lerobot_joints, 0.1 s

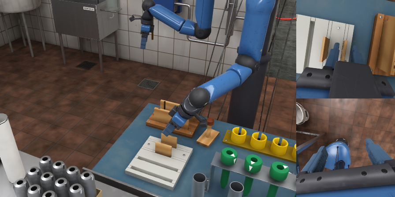R joints 40 -7 122 0 -107 164, 331 -421 204, 11 -8 -99, -41 -91 3, 94. L joints 25 -6 98 30 -80 -71, 451 266 105, 37 -37 -85, -70 -71 0, 32. Torso joints 845. Base. Camera 840 1169 891, -27 -80 -54, -95 32 -1
{"right_j1.pos": 39.5, "right_j2.pos": -7.4, "right_j3.pos": 122.4, "right_j4.pos": 0.3, "right_j5.pos": -107.1, "right_j6.pos": 164.5, "right_grip.pos": 100, "left_j1.pos": 24.6, "left_j2.pos": -6.2, "left_j3.pos": 97.6, "left_j4.pos": 29.7, "left_j5.pos": -80.5, "left_j6.pos": -71.1, "left_grip.pos": 34, "t1.pos": 845.0, "forward.pos": 0.0, "left.pos": 0.0, "turn_left.pos": 0.0}

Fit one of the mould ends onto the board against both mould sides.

{"right_j1.pos": 39.6, "right_j2.pos": -7.4, "right_j3.pos": 122.4, "right_j4.pos": 0.3, "right_j5.pos": -107.1, "right_j6.pos": 164.4, "right_grip.pos": 100, "left_j1.pos": 24.7, "left_j2.pos": -6.5, "left_j3.pos": 96.0, "left_j4.pos": 30.2, "left_j5.pos": -78.1, "left_j6.pos": -72.0, "left_grip.pos": 34, "t1.pos": 845.0, "forward.pos": 0.0, "left.pos": 0.0, "turn_left.pos": 0.0}
